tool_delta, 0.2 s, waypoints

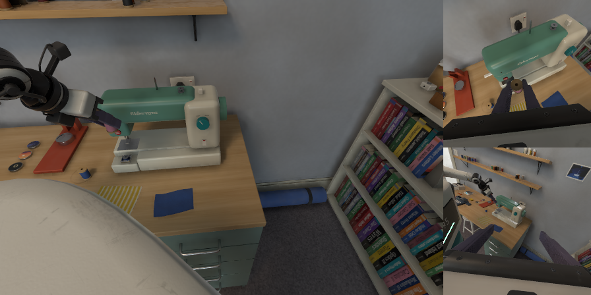R 216 103 81, -45 44 78, 84 -9 54, 128. L -300 342 463, 13 79 60, 98 0 -22, 28. Camera 585, 0 68 73, 100 0 0

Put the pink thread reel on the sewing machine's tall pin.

R500500500 L542519481500500499472
